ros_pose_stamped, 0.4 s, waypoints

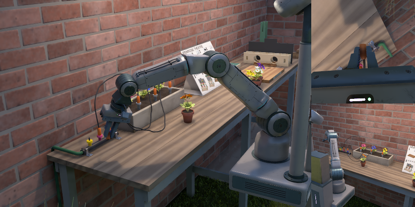R 575 468 114, 40 8 -91, 51 81 29, 15. Base. Camera -313 1516 681, 51 -80 -31, -85 -52 -4
pose: {position: {x: 0.5753, y: 0.4676, z: 0.1136}, orientation: {x: 0.294, y: 0.933, z: 0.099, w: 0.183}}
gripper: {position: 0.0145}
base: {forward: 0.0000, left: 0.0000, turn_left: 0.000}

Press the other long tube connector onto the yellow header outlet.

pose: {position: {x: 0.6549, y: 0.4501, z: 0.1104}, orientation: {x: 0.132, y: 0.934, z: 0.039, w: 0.331}}
gripper: {position: 0.0000}
